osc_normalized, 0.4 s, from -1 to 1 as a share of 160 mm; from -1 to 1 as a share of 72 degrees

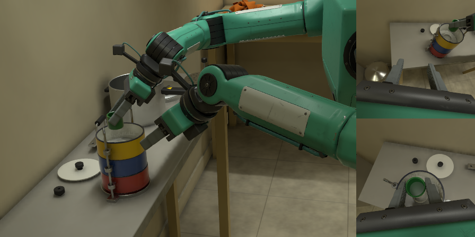R 678 103 203, 65 16 -74, 24 -97 0, 39. L 525 349 263, 69 -34 -64, -44 -90 1, 50. Base. Camera 328 1273 704, 15 -91 -39, -99 -13 -7

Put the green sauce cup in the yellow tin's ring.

[-0.045, -0.017, -0.123, 0.000, 0.000, 0.000, 0.38, 0.000, 0.000, 0.000, 0.000, 0.000, 0.000, 0.09, 0.000, 0.000, 0.000]
